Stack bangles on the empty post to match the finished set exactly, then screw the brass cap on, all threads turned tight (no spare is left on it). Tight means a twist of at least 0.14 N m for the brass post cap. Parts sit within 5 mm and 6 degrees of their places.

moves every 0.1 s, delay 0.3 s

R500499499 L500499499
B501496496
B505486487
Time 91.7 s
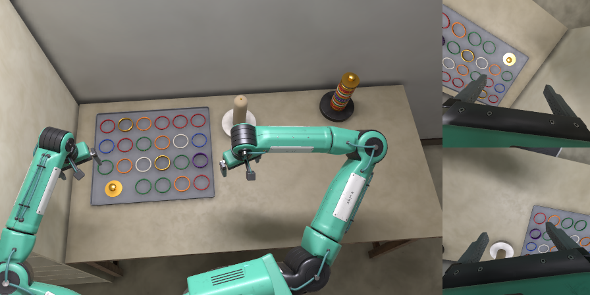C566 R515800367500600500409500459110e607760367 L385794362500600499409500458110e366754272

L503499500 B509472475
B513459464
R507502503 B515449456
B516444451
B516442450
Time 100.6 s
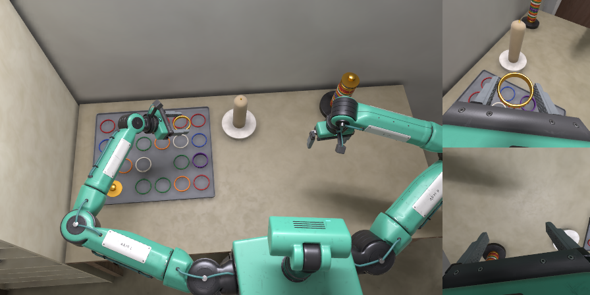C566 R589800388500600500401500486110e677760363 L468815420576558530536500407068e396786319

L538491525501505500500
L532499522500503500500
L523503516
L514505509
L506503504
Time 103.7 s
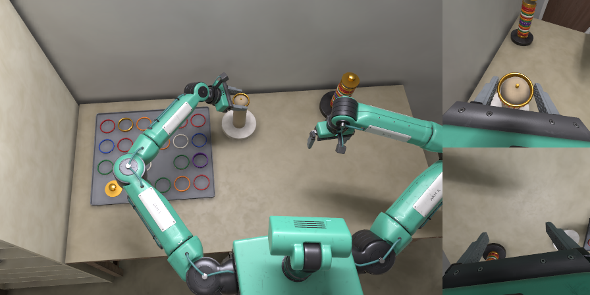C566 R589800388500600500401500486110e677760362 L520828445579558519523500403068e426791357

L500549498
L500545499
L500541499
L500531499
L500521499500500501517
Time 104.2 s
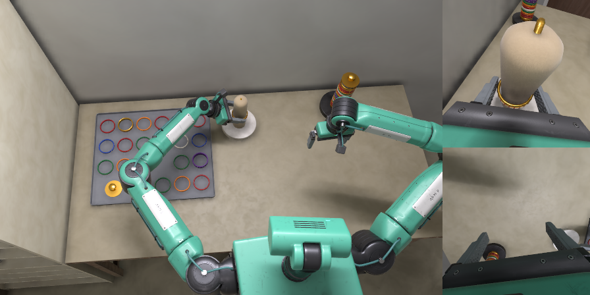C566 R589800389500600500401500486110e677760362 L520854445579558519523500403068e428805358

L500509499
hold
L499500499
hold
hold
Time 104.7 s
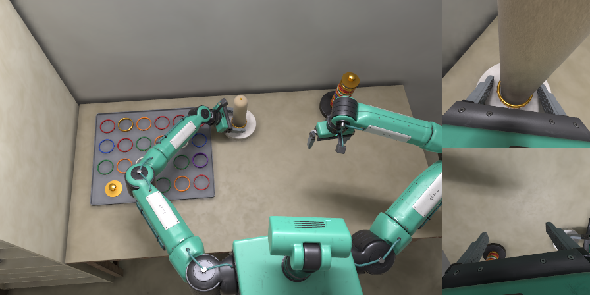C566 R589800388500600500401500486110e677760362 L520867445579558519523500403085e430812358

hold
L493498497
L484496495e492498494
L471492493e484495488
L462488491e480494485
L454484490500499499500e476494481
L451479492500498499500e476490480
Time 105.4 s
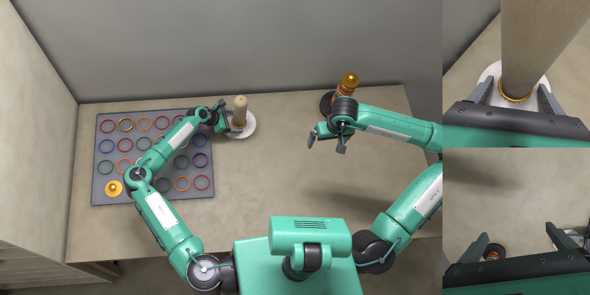C566 R589800389500600500401500486110e677760362 L515866444579559519523500403085e426810355

L450474497500496500500
L453471503500493500500
L453476510500489500500
L455487516500486500500
L465509515500488500500
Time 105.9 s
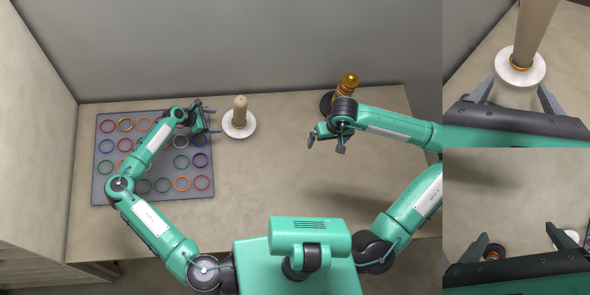C566 R589800388500600500401500486110e677760362 L490856442578558523528500404085e412804344

L477528510500492500500e502512500
L489530504500496500500
L495520501
L499510499
hold
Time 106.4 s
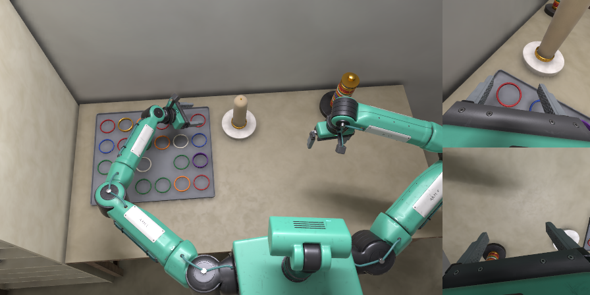C566 R589800389500600500401500486110e677760363 L472860448572558537546500411085e410806340

hold
hold
L505503502
L509507504
L510513505
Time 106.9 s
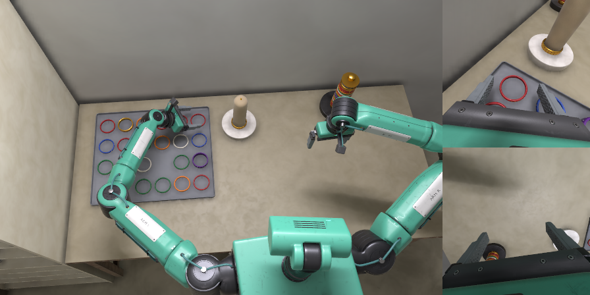C566 R589800388500600500401500486110e677760362 L471863448572558538546500411085e410808340

L509516504
L506517502
L502513500
L500507499
hold
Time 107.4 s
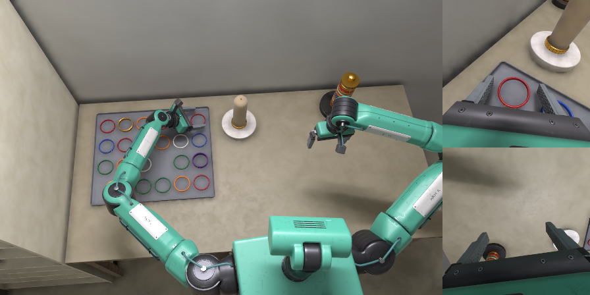C566 R589800389500600500401500486110e677760362 L476870451572558537546500411085e414813343

hold
L500499499500500500472
L500499499
hold
hold
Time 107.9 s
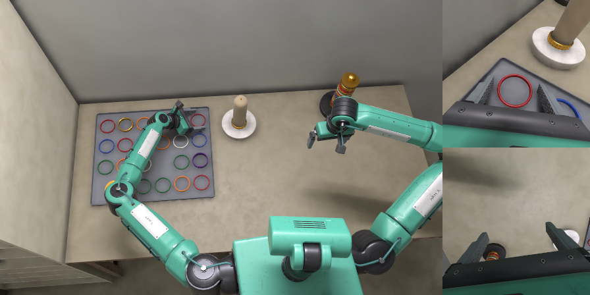C566 R589800388500600500401500486110e677760362 L475872451572558538546500411080e415814344

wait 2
L501492499
L501483499
L502471499e497483501
L505462498e496478501
L510454498500501500500e497476501
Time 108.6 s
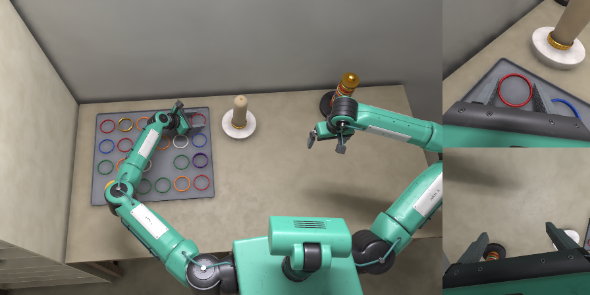C566 R589800388500600500401500486110e677760363 L476869451572558538546500411066e414812343

L515450497500503500500e499475502
L520449497500504500500
L523451496500505500500
L527451496500505500500
L528454496500506500500e510477510
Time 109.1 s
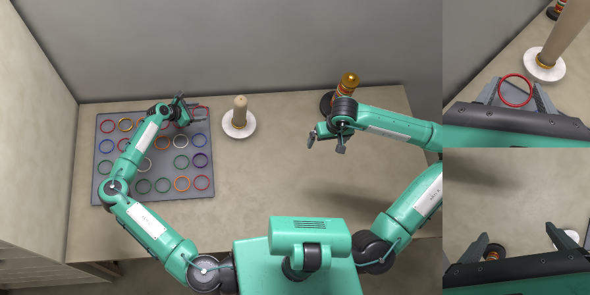C566 R589800388500600500401500486110e677760362 L482846450573558535544500410066e412799344

L532456495500507500500
L536458494500507500500
L539463494500507500500
L542469494500507500500
L543480494500506500500e520490516
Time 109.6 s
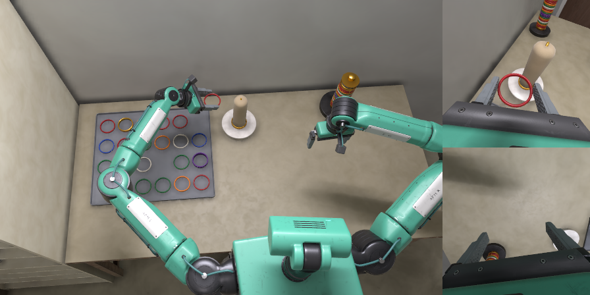C566 R589800388500600500401500486110e677760362 L496824448576558528534500406066e417787349

L539491494501505499500e519494516
L529500495e513500511
L517505496500501500500
L508504498
hold
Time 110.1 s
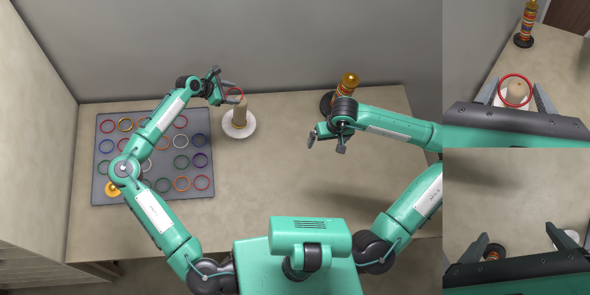C566 R589800388500600500401500486110e677760362 L517813445579558519524500403066e426782356

hold
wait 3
L499500498
hold
hold
hold
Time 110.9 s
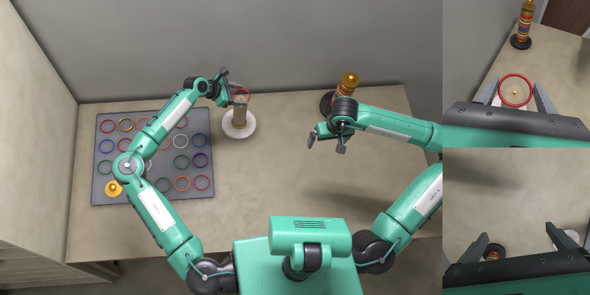C566 R589800388500600500401500486110e677760362 L520815445579558519523500403066e426783356

L499505499
L499512498
L499520498
L500525499
L500532499
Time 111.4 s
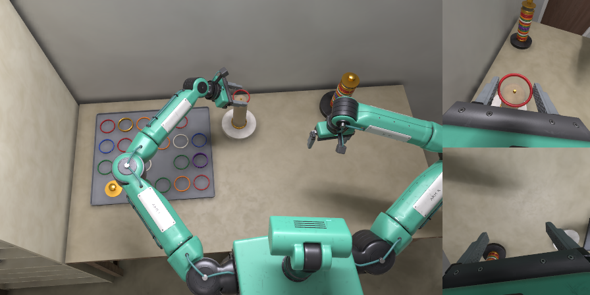C566 R589800388500600500401500486110e677760362 L520819445579558519523500403066e426784356

L500537499e502519502
L499542499
L500543499
L500544499
L500544499
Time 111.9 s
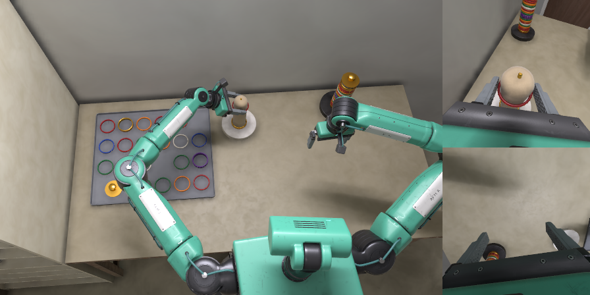C566 R589800388500600500401500486110e677760362 L520836445579558519523500403066e426794357

L499541499e507522503
L499537499
L500526499
L500517499500500500519
L500507499
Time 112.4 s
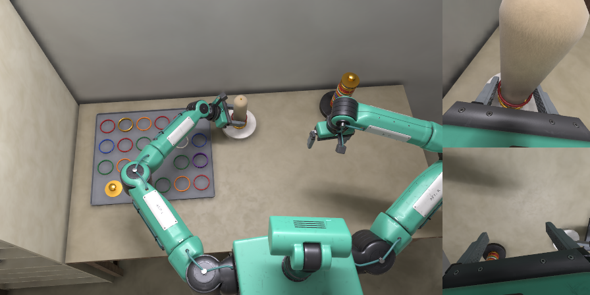C566 R589800388500600500401500486110e677760362 L520859445579558519523500403066e428806357

hold
hold
hold
hold
L493497497
L486496496
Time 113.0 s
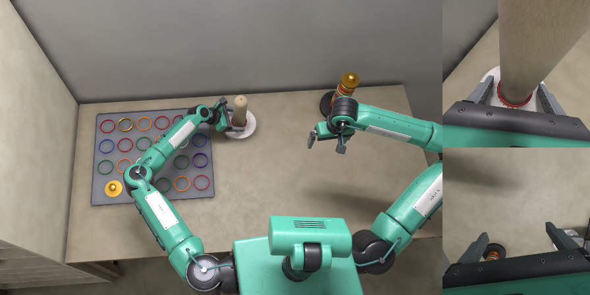C566 R589800388500600500401500486110e677760362 L520864445579558519523500403085e429810358

L476493493
L467492491
L458488491e479494483
L454485492500499500500e478491481
L452481494500497500500e478492479
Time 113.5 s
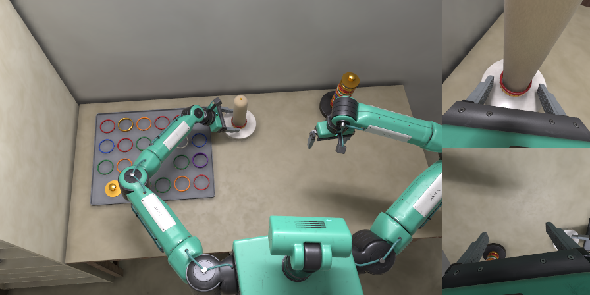C566 R589800388500600500401500486110e677760362 L508861442579558519524500403085e423809353

L452481496500496500500e480493479
L452481499500494500500e483491483
L452482503500492500500e485492483
L451485506500489500500e486493483
L450490507500487500500e487495483
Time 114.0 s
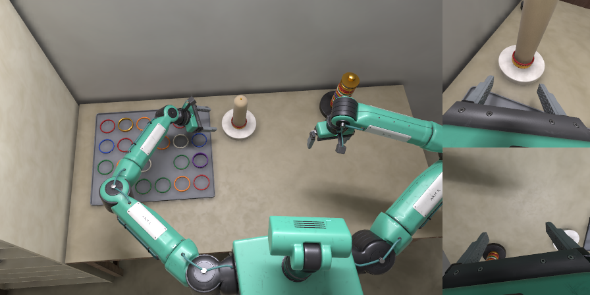C566 R589800388500600500401500486110e677760362 L485853441578558524530500405085e411804342

L451501508500487500500e490500485
L455512509500487500500e494507489
L466524507500490500500e498511494
L477529504500494500500
L487525502
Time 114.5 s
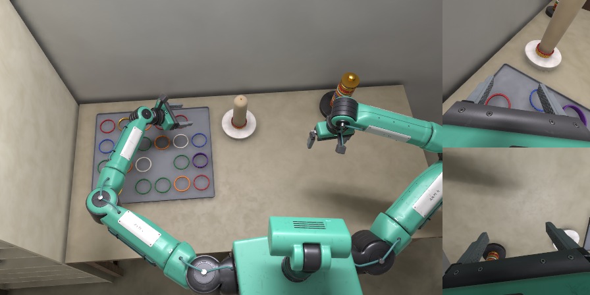C566 R589800388500600500401500486110e677760362 L459851445570558541550500414085e404802333

L494517500
L499508499
hold
hold
hold
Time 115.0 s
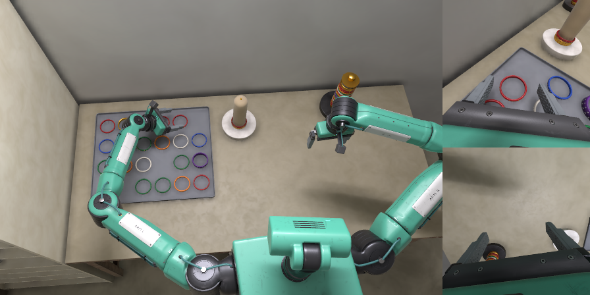C566 R589800388500600500401500486110e677760362 L451863447568558544555499416085e404808332

hold
L501498499
L502498499
L501498499500499500500
L501499500
hold
L501499499
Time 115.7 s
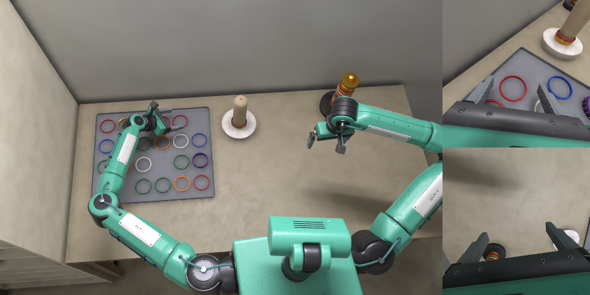C566 R589800388500600500401500486110e677760362 L452862447568558545555500417085e404808332

L502501500
L506505503
L510510506
L510515507
L508518504
L504516501
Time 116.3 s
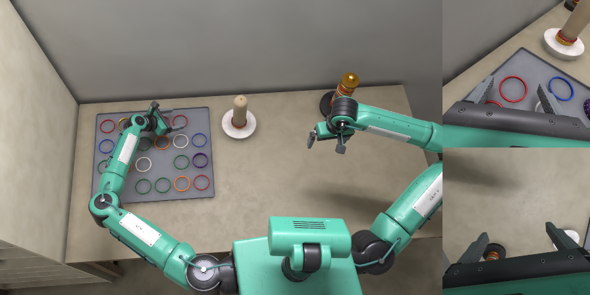C566 R589800388500600500401500486110e677760362 L453864448568558545555500417085e406809334

L501511499
hold
hold
L501499499501500501472
hold
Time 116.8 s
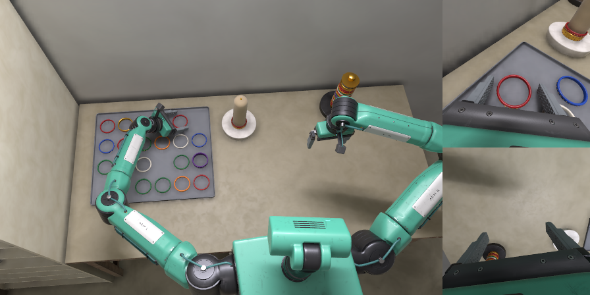C566 R589800388500600500401500486110e677760362 L456872450568558545555499417085e408814336

L500499499500500500500
hold
hold
hold
hold
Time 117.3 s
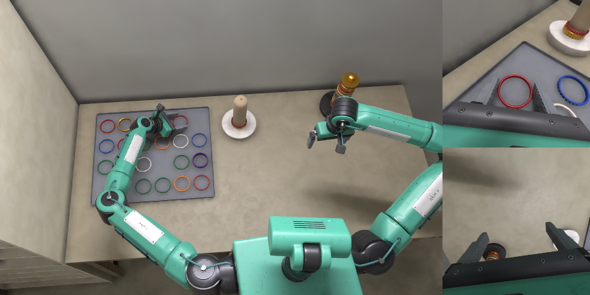C566 R589800388500600500401500486110e677760362 L456872450568558545555500417067e408814336

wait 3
L500492500
L501483499e499490502
L504470499e497483501
L508461498500501500500e497481501
L514453498500502500500e498479503
L521450498500503500500e500477505
L527451497500505500500e503477508
